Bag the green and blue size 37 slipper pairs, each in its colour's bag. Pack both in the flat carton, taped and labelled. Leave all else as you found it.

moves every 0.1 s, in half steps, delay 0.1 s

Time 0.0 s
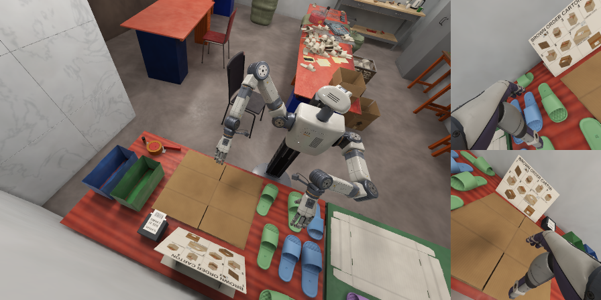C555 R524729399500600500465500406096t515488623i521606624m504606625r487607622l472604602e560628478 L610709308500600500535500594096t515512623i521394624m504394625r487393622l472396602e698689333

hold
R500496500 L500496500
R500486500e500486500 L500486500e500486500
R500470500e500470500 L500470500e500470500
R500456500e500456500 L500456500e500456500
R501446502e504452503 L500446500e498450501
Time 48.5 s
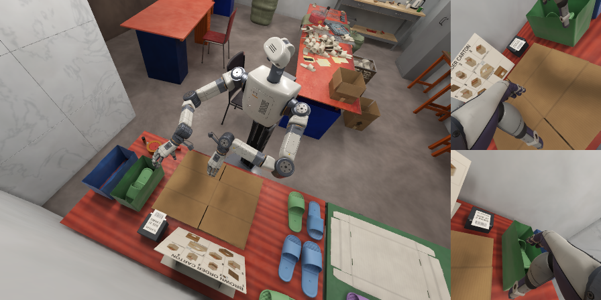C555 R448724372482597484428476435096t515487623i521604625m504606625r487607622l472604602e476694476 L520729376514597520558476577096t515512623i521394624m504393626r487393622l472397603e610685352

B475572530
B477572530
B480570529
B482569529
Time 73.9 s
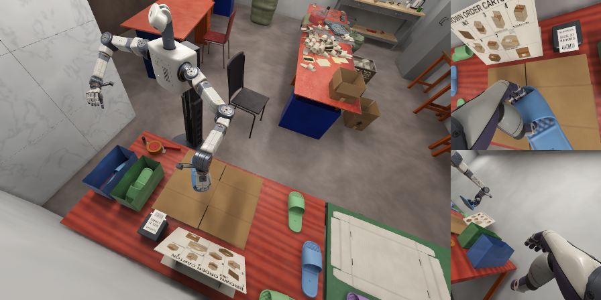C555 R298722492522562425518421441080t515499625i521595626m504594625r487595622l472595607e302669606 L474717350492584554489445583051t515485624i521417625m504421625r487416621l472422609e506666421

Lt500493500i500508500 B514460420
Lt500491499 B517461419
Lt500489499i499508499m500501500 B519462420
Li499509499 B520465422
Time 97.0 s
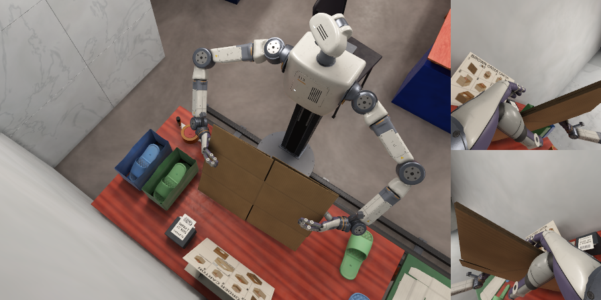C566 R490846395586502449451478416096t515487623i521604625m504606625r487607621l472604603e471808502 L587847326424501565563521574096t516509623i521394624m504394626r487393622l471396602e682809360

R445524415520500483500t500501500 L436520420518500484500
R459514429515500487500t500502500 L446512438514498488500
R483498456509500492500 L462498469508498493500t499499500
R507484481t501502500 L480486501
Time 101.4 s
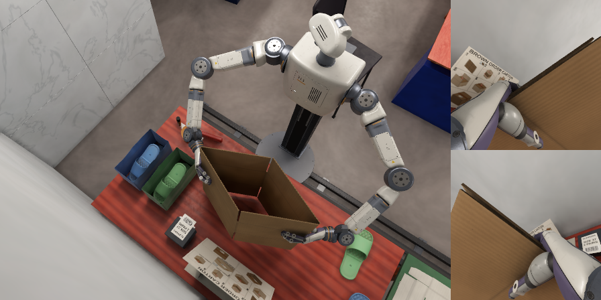C566 R486837375586500449449493414096t515488623i521604625m504606625r487607621l472604603e471802490 L569837316424500565564506576096t515512623i521394624m504394626r487393622l472396602e673806355

hold
hold
hold
hold
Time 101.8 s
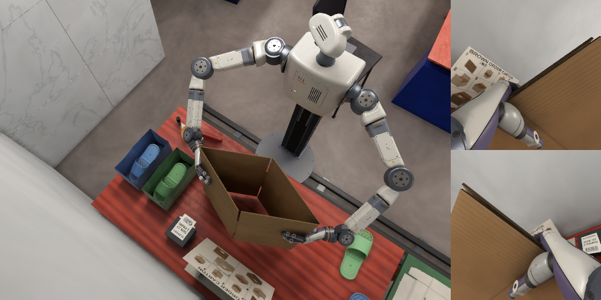C566 R486837375586500449449493414096t515488623i521604625m504606625r487607621l472604603e471802490 L569837316424500565564506576096t515512623i521394624m504394626r487393622l472396602e673806355

hold
hold
hold
hold
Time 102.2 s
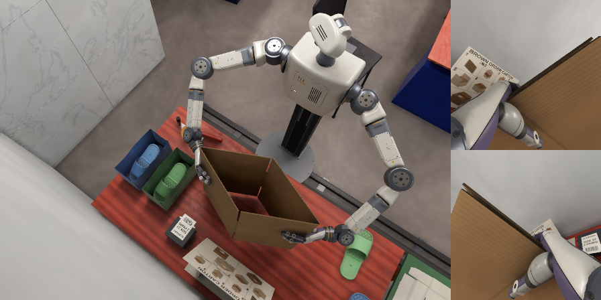C566 R486837375586500449449493414096t515488623i521604625m504606625r487607621l472604603e471802490 L569837316424500565564506576096t515512623i521394624m504394626r487393622l472396602e673806355

hold
hold
hold
hold
hold
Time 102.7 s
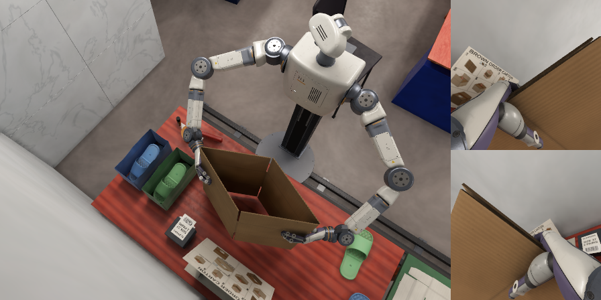C566 R486837375586500449449493414096t515488623i521604625m504606625r487607621l472604603e471802490 L569837316424500565564506576096t515512623i521394624m504394626r487393622l472396602e673806355

hold
hold
hold
hold
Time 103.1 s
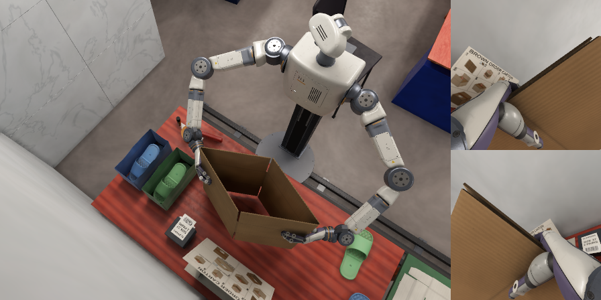C566 R486837375586500449449493414096t515488623i521604625m504606625r487607621l472604603e471803490 L569837316424500565564506576096t515512623i521394624m504394626r487393622l472396602e673806355

hold
hold
hold
hold
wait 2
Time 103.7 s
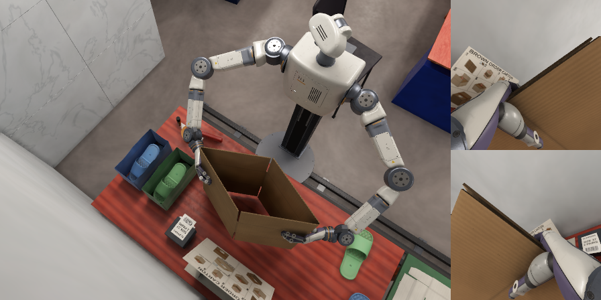C566 R486837375586500449449493414096t515488623i521604625m504606625r487607621l472604603e471803490 L569837316424500565564506576096t515512623i521394624m504394626r487393622l472396602e673806355

hold
hold
hold
hold
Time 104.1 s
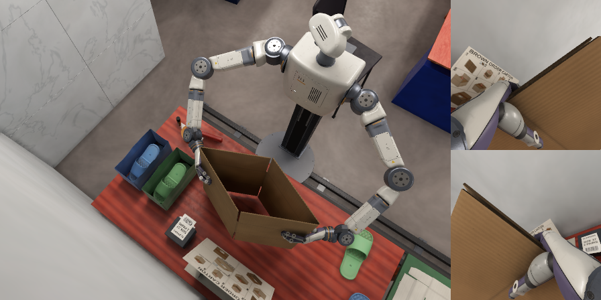C566 R486837375586500449449493414096t515488623i521604625m504606625r487607621l472604603e471803490 L569837316424500565564506576096t515512623i521394624m504394626r487393622l472396602e673806355

hold
hold
hold
hold
hold
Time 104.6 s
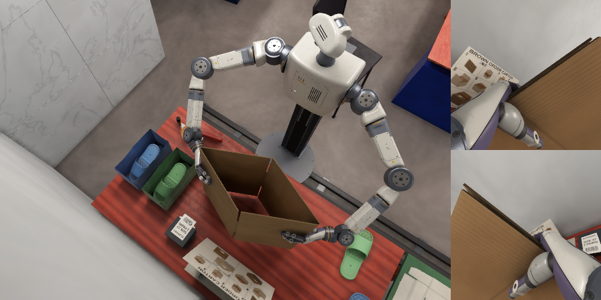C566 R487837375586500449449493414096t515488623i521604625m504606625r487607621l472604603e471803490 L569837316424500565564507576096t515512623i521394624m504394626r487393622l472396602e673806355

hold
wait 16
Rt499500500
hold
hold
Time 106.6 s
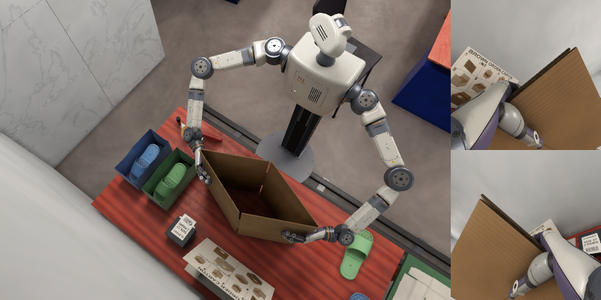C566 R487837375586500449450493414096t514488623i521604625m504606625r487607621l472604603e471803490 L569837317424500565565507576096t515512623i521394624m504394626r487393622l472396602e673806355

hold
Lt500499499
hold
Rt501500500
Lt500499500
Lt500499501
Lt500501501
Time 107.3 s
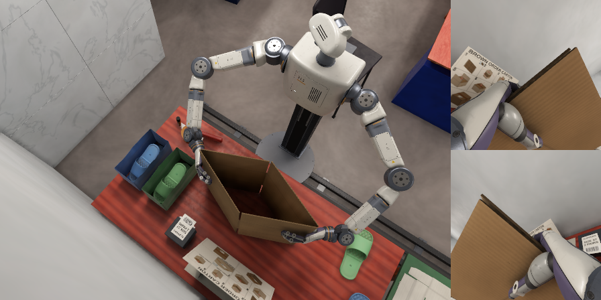C566 R487837375586500449450493414096t515488623i521604625m504606625r487607621l472604603e471802490 L569837317424500565565507576096t515511622i521394624m504394626r487393622l472396602e673806355

hold
hold
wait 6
Lt500504499i500495498m500498499
Lt499511495i500487493m500491495r500495497l500498499
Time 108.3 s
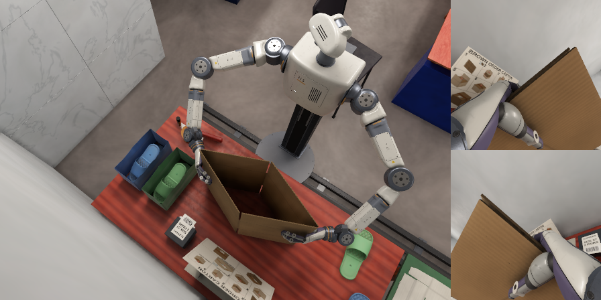C566 R487837375586500450450493414096t515488623i521604625m504606625r487607621l472604603e471802490 L569837317424500565565507576096t515512623i521394624m504394626r487393622l472396602e673806355

Lt501519489i500481487m500485490r500486492l499492495
Lt503519487i500483487m500484488r501483489l498484487
Lt502514489i500490491m500485488r501483487l498483484
Lt502507493i500493494m500490492
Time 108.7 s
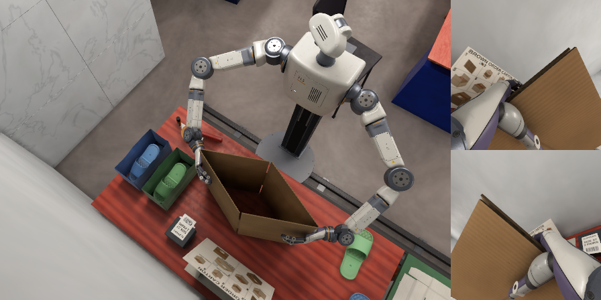C566 R487837375586500450450493414096t515488623i521604625m504606625r487607621l472604603e471802490 L569837317424500565565507576096t517534610i521374610m504376613r488376611l470382592e673806355

Lt503504495m500494495r500493493
Lt499502496l499496496
Lt496501497m500499499
Ll499497496
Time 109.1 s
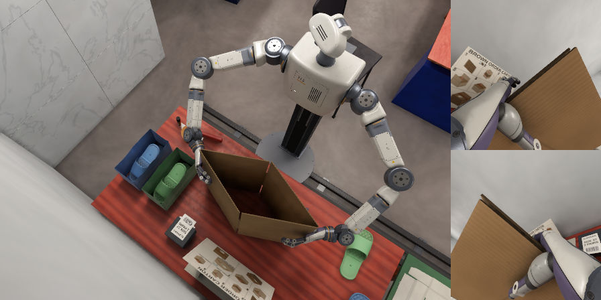C566 R487837375586501450450493414096t515488623i521604625m504606625r487607621l472604603e471802490 L569837317424500565565507576096t518537605i521370607m504370608r488370604l470377586e673806355

Lt497500499
hold
hold
Rt500498499i500505498m500501499
Rt500490496i500513494m500508496r500504498l500502499 Lt501500500
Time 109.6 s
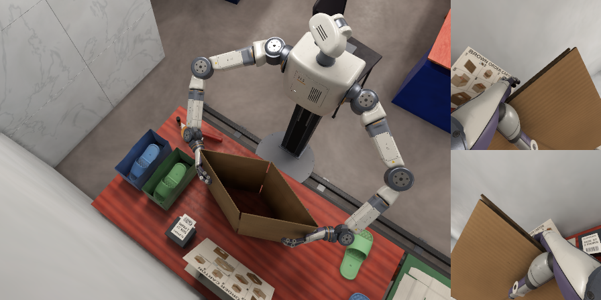C566 R487837375586500450450493414096t516487623i521605624m504607625r487607621l472604603e471802490 L569837317424500565565507576096t513537605i521370607m504370608r488369604l469375583e673806355

Rt499483490i500521487m500516490r500509495l499508494
Rt499480487i500521485m500517488r500518488l499512491 Lt502500500
Rt501486488i500515488m500516487r500519486l498518483
Rt499492492i500508492
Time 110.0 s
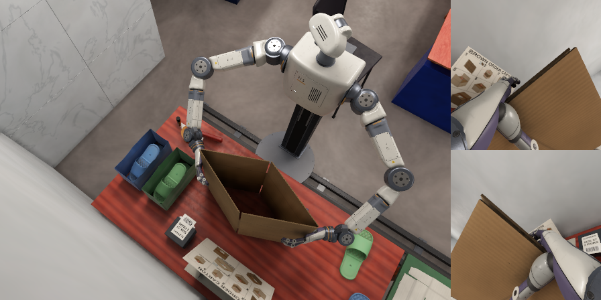C566 R487837375586501450450493414096t515467611i521626611m504624613r487623611l471614595e471802490 L569837317424500565565507576096t515537605i521370607m504370608r488369604l469375583e673806355

Rm500506495r500508493
Rt499499498l499505494 Lt501500501
R500502500 L498502501
R500516500502500499500 L498516501502500499500
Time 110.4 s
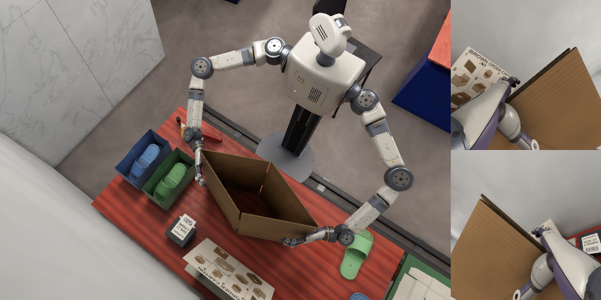C566 R487837375586501450450493414096t515464606i521630607m504630608r487631604l470622587e471802490 L569837317424500565565507576096t516536606i521370607m504370608r488369604l469375583e673806355

R502536499505500496500l499503496 L498536501505500496500
R502550499506500495500 L498550501506500495500
R500554497506502495500 L498554501507500496500t500500499
R500554497505502496500t500499500 L498554501506500498500
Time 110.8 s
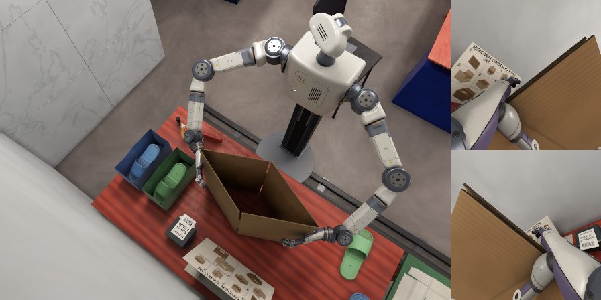C566 R487845375586500449449497414096t515464606i521630607m504630608r487631604l470623586e472806488 L569844317424501565565503576096t516537606i521370607m504370608r488369604l469375583e670809355

R500548497505502496500 L498550501506500498500t499500500
R502526496507500502500 L494526502502500493500t499500500
R505498493509500511500 L494498505494498487500
R514488485511494519500t499500500 L505488514487492482500e541460501
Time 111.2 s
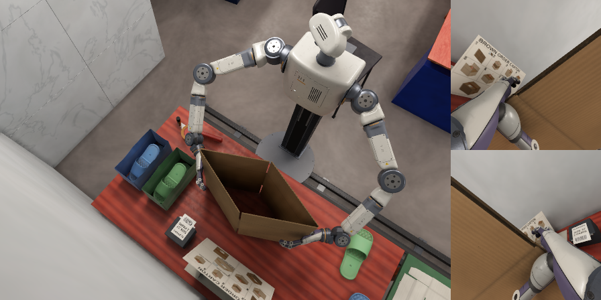C566 R486851374586505449449500414096t515463606i521630607m504630608r487631604l470623586e472807487 L569850317424505565565500576096t515537606i521370607m504370608r488369604l469375583e669810355

R523492477513488524500t499501500 L521494527483486480500
R530502471514484525500 L529508536483482478500
R531512468514484528500 L530514537482482476500
R528516468514484528500t501500500 L527518534482482473500
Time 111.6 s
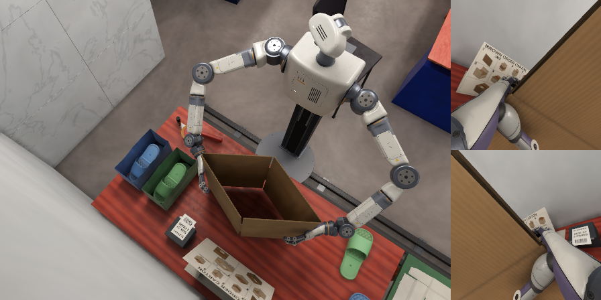C566 R491852370588523458457500410096t514464606i521630607m504630608r487631604l470623586e472801480 L573852322420523555556500583096t515537605i521370607m504370608r488369604l469375583e682803358

R526518469512484529500 L527520534482482473500
R528516471511484530500 L527518534483482472500
R529516472511484530500t501500500 L529516533483482472500
R529514472511484530500 L529516533486482472500
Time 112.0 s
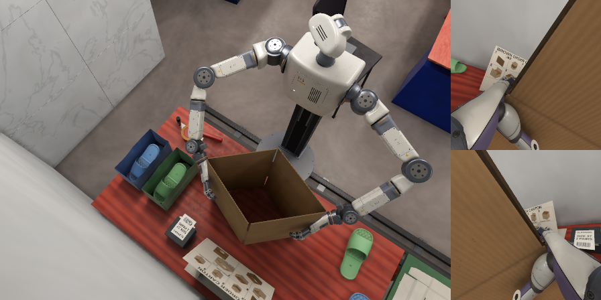C566 R496856365586542470467500406096t515464606i521630607m504630608r487631604l470623586e474796471 L579856328420542541546500589096t515537605i521370607m504370608r488369604l469375583e692799364

R529514472509484532500 L529518533486482472500
R529512472508484533500 L528516532488482471500
R529512472508484530500 L528514532488482471500
R534508473507484523500 L523510533492482478500
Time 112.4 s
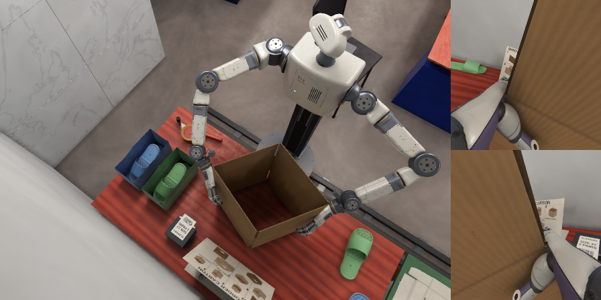C566 R501860360579559482477500403096t516464606i521630607m504630608r487631604l470623586e478790461 L585860333425559528535499594096t515537605i521370607m504370608r488369604l469375583e699799370

R543504473502484514500 L519506534494482487500
R546500473501484507500 L513502534498482494500
R549498474500484503500 L509498532499482498500
R550498475500484503500t499500500 L506498532499482498500
